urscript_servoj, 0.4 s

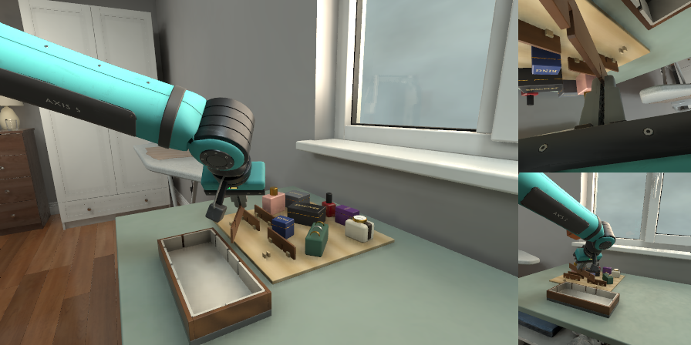R joints 4 10 101 50 65 -96, 788 110 104, 22 68 -70, -95 31 0, 3. Camera 685 -452 297, 24 94 -23, 97 -26 -3
servoj([0.0631, 0.1748, 1.7633, 0.8738, 1.1386, -1.6746])
rq_move(249)

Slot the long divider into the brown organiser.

servoj([0.0457, 0.0702, 1.8704, 0.8631, 0.8628, -1.4091])
rq_move(255)
